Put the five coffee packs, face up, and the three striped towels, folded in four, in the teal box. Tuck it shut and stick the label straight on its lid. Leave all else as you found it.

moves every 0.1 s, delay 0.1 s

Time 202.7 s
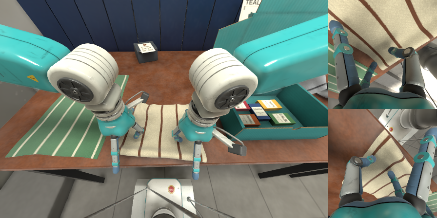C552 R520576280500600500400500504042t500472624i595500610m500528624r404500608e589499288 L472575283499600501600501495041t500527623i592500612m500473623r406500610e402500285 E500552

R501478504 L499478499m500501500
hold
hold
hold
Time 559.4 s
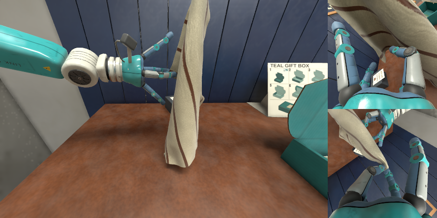C528 R520470319453570554475431568000t500501623i576500622m500509626r425500622e613452278 L506516331597509523523500403046t500530623i590500614m500470623r405500610e395486286 E500528

hold
hold
hold
L500499499
hold
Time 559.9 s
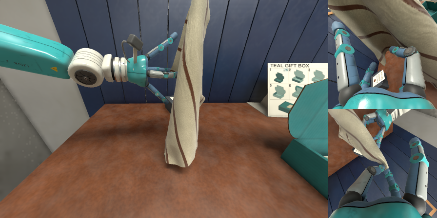C528 R520469319453570554475431568000t500501623i576500622m500509626r425500622e613452278 L508516331597509523524500403046t500530623i590500614m500470623r405500610e396486287 E500528

hold
Lt500497500i506500495m500504500
Lt500496500m500505500
Lt500496500m500505500
Lt500496500i503500497m500505500
Lt500496500m500505500
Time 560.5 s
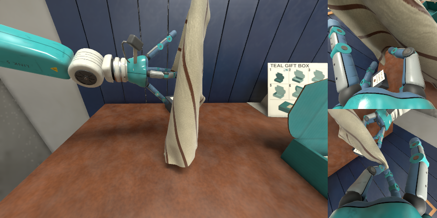C528 R520469319453570554475431568000t500501623i576500622m500509626r425500622e614452278 L508516331597509523524500403037t500526623i595500610m500475623r405500610e396486287 E500528

Lt500496500m500505500
Lt500496500m500505500
Lt500496501m500505500
Lt500496501m500506500
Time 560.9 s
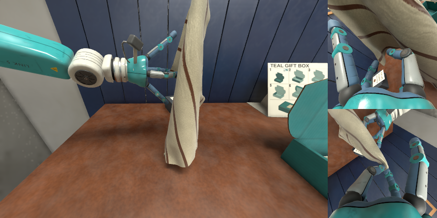C528 R520469319453570554475431568000t500501623i576500622m500509626r425500622e614452278 L508516331597509523523500403027t500520623i593500611m500481623r405500610e396486287 E500528

Lt500495500m500506500
Lt500494500m500506500
Lt500494500m500506500
Lt500494500m500506500
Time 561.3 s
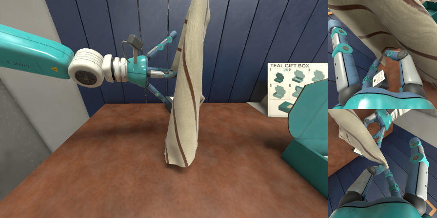C528 R520469319453570554475431568000t500501623i576500622m500509626r425500622e614452278 L508516331597509523523500403014t500514624i593500611m500487624r405500610e396486287 E500528

Lt500494499m500506499
Lt500494499m500506499
Lt500495500m500506500
Lt500496500m500505501
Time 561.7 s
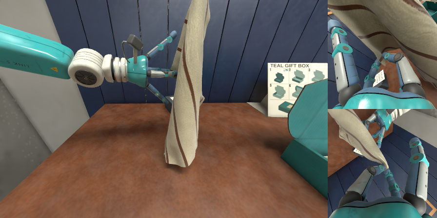C528 R520469319453570554475431568000t500501623i576500622m500509626r425500622e614452278 L508516331597509523523500403001t500507623i593500611m500493623r405500610e396486287 E500528

Lt500494500m500508501
Lt500493499m500508500
Lt500492499m500509498
Lt500490494i502500498m500517492r499500499
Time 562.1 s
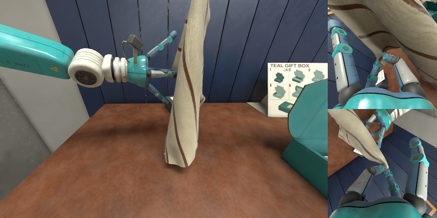C528 R520469319453570554475431568000t500501623i576500622m500509626r425500622e614452278 L508516331597509523524500403000t500506626i593500611m500493628r405500610e396486287 E500528

Lt500483489i499500500m500528484r502500502
Lt500478485i497500503m500535478r505500504
Li496500503r506500505
Li496500503r506500505
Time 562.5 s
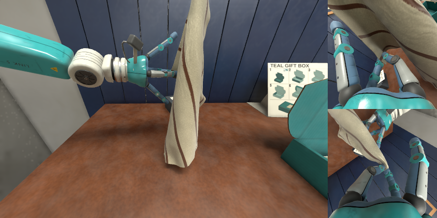C528 R520469319453570554475431568000t500501623i576500622m500509626r425500622e614452278 L508516331597509523524500403000t500507626i590500614m500495627r408500613e396486287 E500528

Li496500503r505500504
Li496500503
Li498500502r503500502
hold
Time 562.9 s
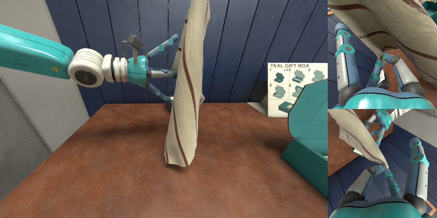C528 R520469319453570554475431568000t500501623i576500622m500509626r425500622e614452278 L508516331597509523524500403000t500507626i586500617m500495627r414500617e396486287 E500528

hold
Lr501500500
Lr501500501
Li501500499r502500501
Lr503500502
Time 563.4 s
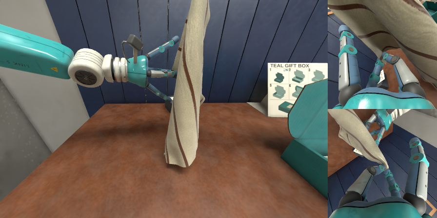C528 R520469319453570554475431568000t500501623i576500622m500509626r425500622e614452278 L508516331597509523524500403000t500507626i583500619m500495627r416500618e396486287 E500528

Lr501500501
Lr501500501
Lr500500499
Lr498500499
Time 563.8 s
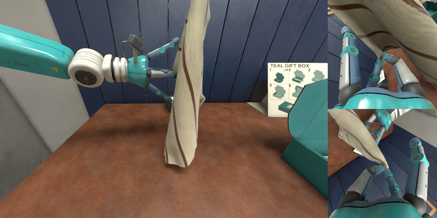C528 R520469319453570554475431568000t500501623i576500622m500509626r425500622e614452278 L508516331597509523524500403000t500507626i580500620m500495627r418500619e396486287 E500528

hold
hold
hold
hold
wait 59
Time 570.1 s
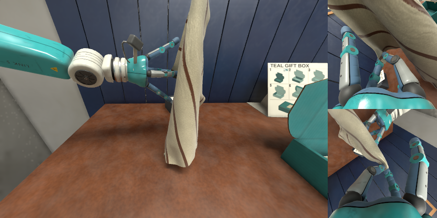C528 R520469319453570554475431568000t500501623i576500622m500509626r425500622e614452278 L508516331597509523523500403000t500508626i582500620m500496627r416500618e396486287 E500528

hold
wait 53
R500499500501499499500 L498498499499498501500
R500499501 L495497499498497503500
R499499502501499499500 L492496498497495505500
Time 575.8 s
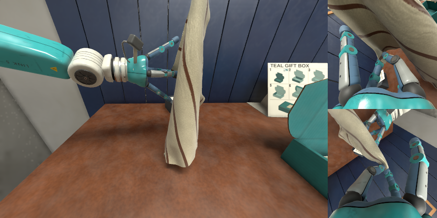C528 R520470320453570554474431568000t500501623i576500622m500509626r425500622e613452278 L507516331596510525525499403000t500508626i583500619m500496627r416500618e394486286 E500528

R499499503502499499500 L490495498497494506500
R499498504502498498500 L488496498496493507500
R499498504502498498500 L487495498496492508500
R499499505502498498500 L486495498496491508500
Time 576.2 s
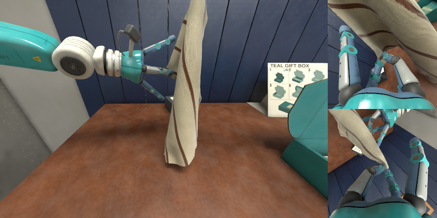C528 R520470322454570554471430566000t500501623i576500622m500509626r425500622e613452279 L502515331592521534535497406000t500508626i583500619m500496627r416500618e388490282 E500528

R499499506502499499500 L485494499496491509500
R498499507502499499500 L485493499496492509500
R498499507502499499500 L486492499497492510500
R498499507502499499500 L485492499498493511500
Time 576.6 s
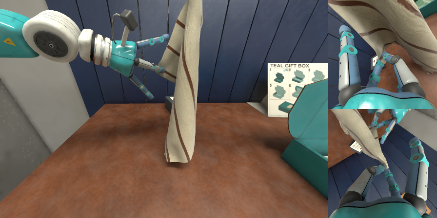C528 R519470325454569555469429563000t500501623i576500622m500509626r425500622e611452280 L496513331583535543547497412000t500508626i583500619m500496627r416500618e384491279 E500528

R498499508502500499500 L485492499499494511500
R498499508 L486492500499494511500
R498498508 L487492500500494512500
R498498508501500500500 L487492499500495512500
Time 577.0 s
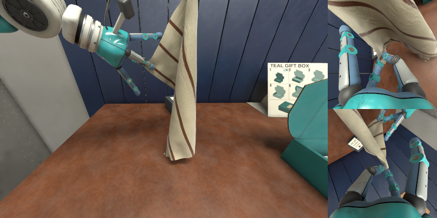C528 R518470329455569557468428562000t500501623i576500622m500509626r425500622e610453281 L489511332571549551556504417000t500508626i583500619m500496627r416500618e383484279 E500528

R497499507 L488492499500496512500
R497499507501500500500 L489492500500496512500
R498499508e496497501 L489492500500496512500
R498499508501501500500e497498501 L490492500500496513500
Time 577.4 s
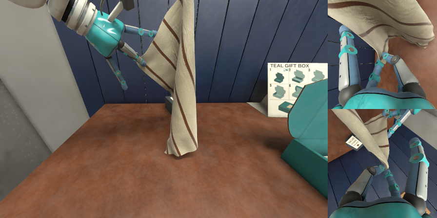C528 R517470333455568557468428561000t500501623i576500622m500509626r425500622e608453282 L483508332557561555560515421000t500508626i583500619m500496627r416500618e384476281 E500528

R497498508 L490491500500496513500
R497499508501500500500 L489491500501496512500
R496499509 L489491501501496512500
R496499509501500500500 L489491501500496513500
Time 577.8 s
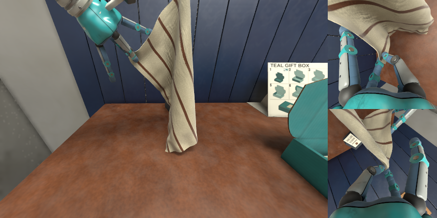C528 R516470337455568558468427560000t500501623i576500622m500509626r425500622e606453284 L478505333541570559560528425000t500508626i583500619m500496627r416500618e386468282 E500528

R496499510 L489490500500496513500
R496499510501500500500 L488490500501497513500
R495499511502500500500 L487490501501497512500
R494498512 L486488501501496512500
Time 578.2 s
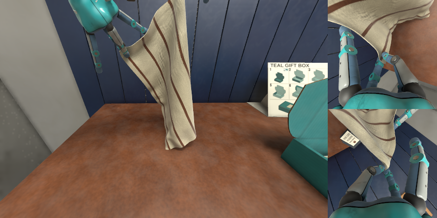C528 R514471342455567559468426559000t500501623i576500622m500509626r425500622e603454285 L472501334523576561558540429000t500508626i583500619m500496627r416500618e390461283 E500528

R494499513501501500500 L485488501502496513500
R493499514502501499500 L484488502502495513500
R491499515 L482486503501495512500
R489499517502500500500 L481484504501496512500
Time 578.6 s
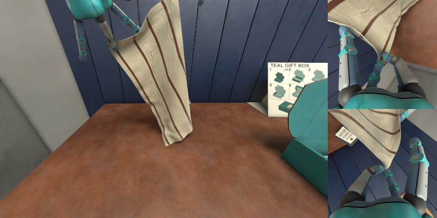C528 R511471349457566561468425558000t500501623i576500622m500509626r425500622e597455288 L465497335504577564554552434000t500508626i583500619m500496627r416500618e392455283 E500528

R486500519502501500500 L480483505502496512500
R483501520502501500500 L479482506502495512500
R482501521503501500500 L477480507502495512500
R481501522503501500500 L477479507502496512500
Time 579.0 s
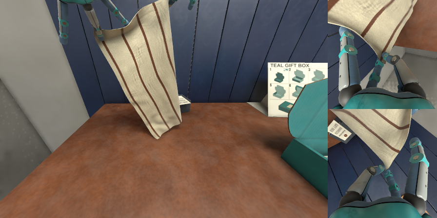C528 R504472358457565563468424557000t500501623i576500622m500509626r425500622e588456291 L455490338486574566548563439000t500508626i583500619m500496627r416500618e393449282 E500528

R480500523503500500500 L477479507502496512500
R479500523503500500500e470500505 L477479508503496511500
R479501522503501500500e470499503 L478480508503496511500
R481500519 L480482507502496510500
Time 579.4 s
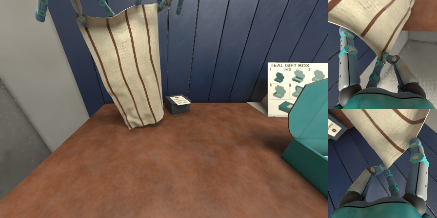C528 R496473369458563566468422554000t500501623i576500622m500509626r425500622e575456293 L444481342470568567539573444000t500508626i583500619m500496627r416500618e393445280 E500528

R485499516502501500500 L484484506502497508500
R489499512502501500500 L488488504501498506500
R492499508 L491491502501499504500
R496499504501500500500 L495494500
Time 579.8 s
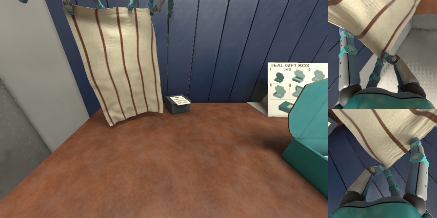C528 R489474375459561567469421553000t500501623i576500622m500509626r425500622e565457294 L438475345460562567533578447000t500508626i583500619m500496627r416500618e393443279 E500528

hold
hold
hold
hold
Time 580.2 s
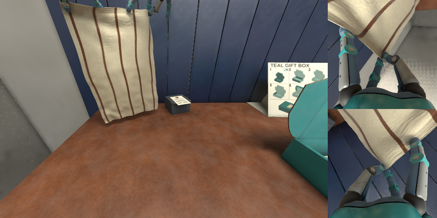C528 R489474376459561568469421552000t500501623i576500622m500509626r425500622e564457294 L437474345459562567532579447000t500508626i583500619m500496627r416500618e393442279 E500528

hold
R500497499
hold
hold
